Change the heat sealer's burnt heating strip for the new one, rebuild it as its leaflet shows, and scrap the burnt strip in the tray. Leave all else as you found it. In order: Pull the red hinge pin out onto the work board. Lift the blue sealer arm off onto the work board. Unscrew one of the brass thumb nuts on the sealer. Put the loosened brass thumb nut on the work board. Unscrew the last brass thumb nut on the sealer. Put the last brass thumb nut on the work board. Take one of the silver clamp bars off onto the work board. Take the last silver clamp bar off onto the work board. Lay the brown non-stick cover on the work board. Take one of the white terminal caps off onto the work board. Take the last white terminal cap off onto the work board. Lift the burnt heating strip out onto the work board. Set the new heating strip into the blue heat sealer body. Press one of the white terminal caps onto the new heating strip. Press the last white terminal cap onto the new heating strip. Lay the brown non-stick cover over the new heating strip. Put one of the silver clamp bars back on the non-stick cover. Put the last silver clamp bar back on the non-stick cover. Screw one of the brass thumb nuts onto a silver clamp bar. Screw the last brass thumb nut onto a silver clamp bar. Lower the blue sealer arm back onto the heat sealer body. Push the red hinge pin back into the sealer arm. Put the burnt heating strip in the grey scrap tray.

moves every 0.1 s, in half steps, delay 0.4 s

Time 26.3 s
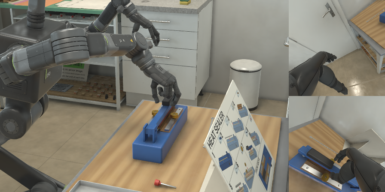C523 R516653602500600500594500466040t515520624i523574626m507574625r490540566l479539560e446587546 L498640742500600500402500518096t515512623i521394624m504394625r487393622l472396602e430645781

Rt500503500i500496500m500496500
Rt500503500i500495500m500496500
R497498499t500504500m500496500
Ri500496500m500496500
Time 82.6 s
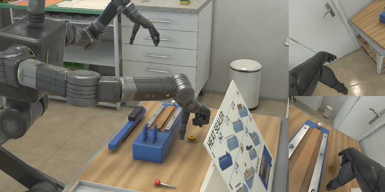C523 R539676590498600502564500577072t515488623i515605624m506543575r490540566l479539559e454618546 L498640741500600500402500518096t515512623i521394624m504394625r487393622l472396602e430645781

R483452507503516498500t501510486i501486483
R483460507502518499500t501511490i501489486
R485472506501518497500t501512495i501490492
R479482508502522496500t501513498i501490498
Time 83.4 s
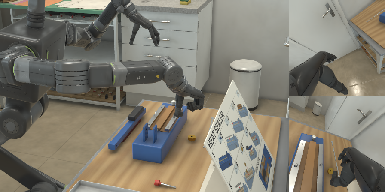C523 R534662593501600503577497563022t517522607i517574608m506543575r490540566l479539559e448606540 L498640742500600500402500518096t515512623i521394624m504394625r487393622l472396602e430645781

R450486525502554492500t500502500r500500501e485472497
R453486523502552492500t501504500m500500501
R463488520500544493500t501504500i500499500
R471490517500536493500t501503499i501496498m500501500r500500499
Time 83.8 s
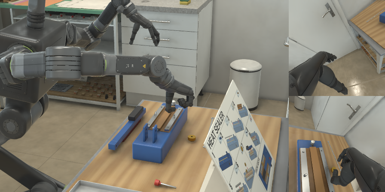C523 R527659597506600504591493540018t517523606i517569607m506543574r490540566l479539559e442596538 L498640741500600500402500518096t515512623i521394624m504394625r487393622l472396602e430645781

R473496514501530495500t500499500i500499500m500501500r500500499
R474500511500528496500t499500500i500499500
R472508512500530496500t500501501i500502501
R473510514498528497500i500501500
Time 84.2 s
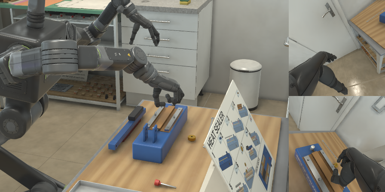C523 R519657601512599502599488510012t517527606i517565608m506543574r490540566l479539559e440592538 L498640741500600500402500518096t515512623i521394624m504394625r487393622l472396602e430645781

R477510511498524497500e521494525
R480508509499520498500e520492526
R482512508499518498500
R482516508499520498500
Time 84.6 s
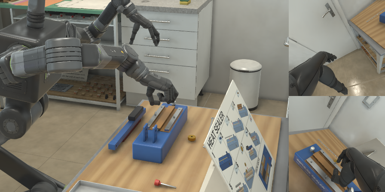C523 R515658603516599499598484490011t517529607i518564608m506544574r490540566l479539559e443591540 L498640741500600500402500518096t515512623i521394624m504394625r487393622l472396602e430645781

R479522508498520497500
R482520508500518496500
hold
R496504500500504500500
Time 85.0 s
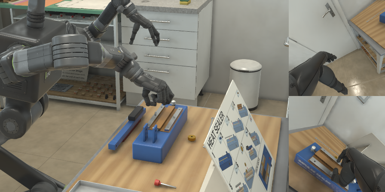C523 R511660605517598496596483477010t518529607i518564608m506544574r490540566l479539559e446590544 L498640742500600500402500518096t515512623i521394624m504394625r487393622l472396602e430645781

hold
hold
hold
R499510498
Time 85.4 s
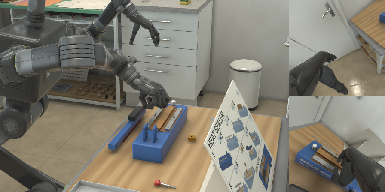C523 R509664607519598494593480468010t518529607i518564608m506544574r490540566l479539559e450592548 L498640742500600500402500518096t515512623i521394624m504394625r487393622l472396602e430645781

R499522498
R497530499
R497528499
R497522499
R499516498t500503500i500497500e506504506
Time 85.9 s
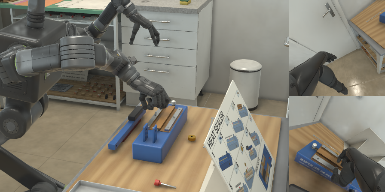C523 R509665607518598494593481468010t518529607i518564608m506544574r490540566l479539559e451593548 L498640742500600500402500518096t515512623i521394624m504394625r487393622l472396602e430645781

R499510498t500505500i500495500
hold
Rt500499500i501496501
Ri501495500
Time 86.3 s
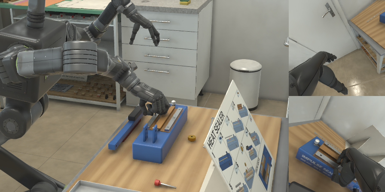C523 R509670607518598494593481468010t518529607i518564607m506544573r490540566l479539559e452596549 L498640741500600500402500518096t515512623i521394624m504394625r487393622l472396602e430645781

Rt500500498i500499499
Rt500503498i500498498m500499500r500500498l500500499
Rm500500498r500500497l500500497
Rt500505499i500496499m500500498
Rm500500497r500500497
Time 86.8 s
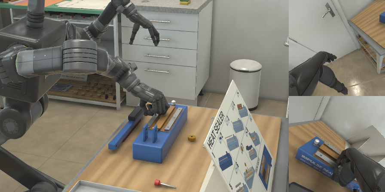C523 R509670607519598494593480468006t518531607i519559608m506544572r490540566l479539559e453596549 L498640741500600500402500518096t515512623i521394624m504394625r487393622l472396602e430645781

Rt501504498i501494498m500500497r500500497l501501498
Rt501505498m500500497l501501498
R496504498t501506497i501493497m500500497r500501497l501501498
R496496498
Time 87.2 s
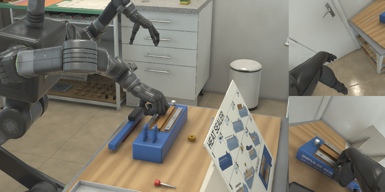C523 R509670607519598494593480468005t517532606i518560607m506544570r490540563l478539557e453596549 L498640742500600500402500518096t515512623i521394624m504394625r487393622l472396602e430645781

R496490498t501507497i502492497m500500497r500501498l500500498
R498482497
R499476498m500501498r500501498l500500498
R497476499
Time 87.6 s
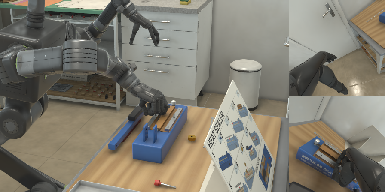C523 R509670607519598494593480468005t517532606i518560607m506544566r490541560l479540554e453596549 L498640742500600500402500518096t515512623i521394624m504394625r487393622l472396602e430645781

R497476499
R497478499t500507496i500493496m500500499r499501499l500501499
R499482498
hold
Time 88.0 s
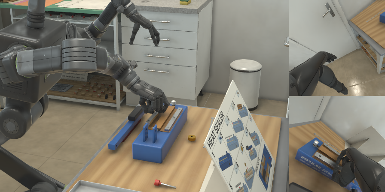C523 R509668607518598494593481468005t518532607i519559608m506545564r490542558l479540552e452595549 L498640742500600500402500518096t515512623i521394624m504394625r487393622l472396602e430645781

hold
R497498499
hold
hold
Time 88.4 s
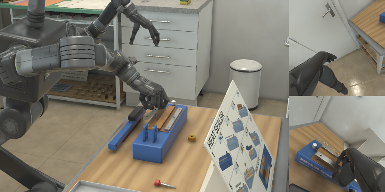C523 R509664607518598494593481468005t518532607i518559608m506545563r490542556l478541551e451593548 L498640742500600500402500518096t515512623i521394624m504394625r487393622l472396602e430645781

R509478495
R523456491501500502500e488474500
R549434485504500502500
R569426480504498502500
R585420475504498502500
R589418473504498502500
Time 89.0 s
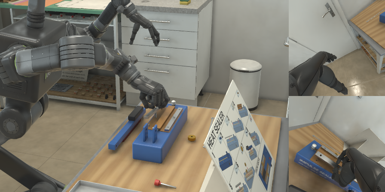C523 R510662606518598494593481468005t518532607i518559608m506545563r490542556l478541551e450592548 L498640741500600500402500518096t515512623i521394624m504394625r487393622l472396602e430645781

R587418474506498503500e504480519
R585420475505498501500
R588416476505498501500
R588418476505498501500
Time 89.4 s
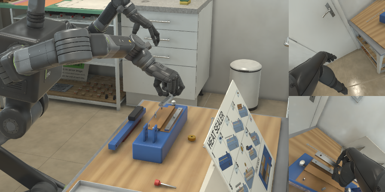C523 R524648603516599496593484468005t518532607i518559608m506545563r490542556l478541551e448588548 L498640741500600500402500518096t515512623i521394624m504394625r487393622l472396602e430645781

R589418473505496501500
R589420473504496502500
R583428475504498502500
R573438478
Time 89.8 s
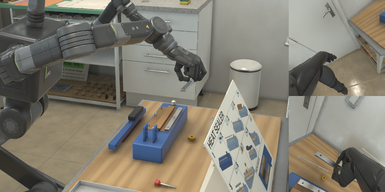C523 R541633599513599500594487469005t518532607i518559608m506545563r490542556l478541551e450585553 L498640742500600500402500518096t515512623i521394624m504394625r487393622l472396602e430645781

R554458482503500501500
R535478489
R528492488502500499500
R528498488502500499500
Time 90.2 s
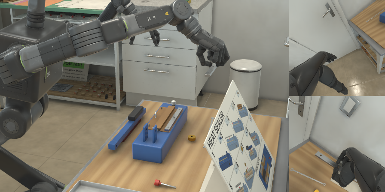C523 R558619594511599503595491471005t518532607i518559608m506545563r490543556l478541551e457586564 L499640741500600500402500518096t515512623i521394624m504394625r487393622l472396602e430645781

R526510489
R520524495
R511546496500500500500
R504560495
